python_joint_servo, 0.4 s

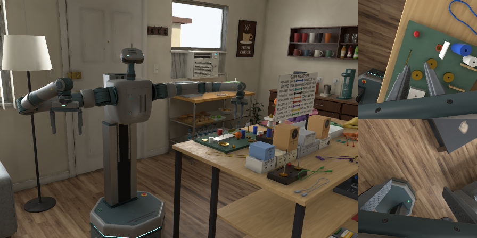R joints 112 104 -84 130 105 -115 68, 283 -542 235, 0 0 -100, -63 -78 0, 128. L joints 101 96 -94 72 -92 96 -85, 354 831 140, 0 -1 -100, 88 48 -1, 34. Torso joints 654. Base. Camera 1847 -1093 712, -74 63 -24, 65 76 3
right.servo_j([1.961, 1.814, -1.458, 2.276, 1.827, -2.001, 1.192])
right.gripper.move(0.128)
left.servo_j([1.764, 1.674, -1.640, 1.261, -1.614, 1.684, -1.486])
left.gripper.move(0.034)
torso.move(0.654)
base.move(0.000, 0.000, 0.000)

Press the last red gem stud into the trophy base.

right.servo_j([1.960, 1.814, -1.458, 2.275, 1.826, -2.001, 1.192])
left.servo_j([1.646, 1.619, -1.749, 0.931, -1.513, 1.483, -1.777])
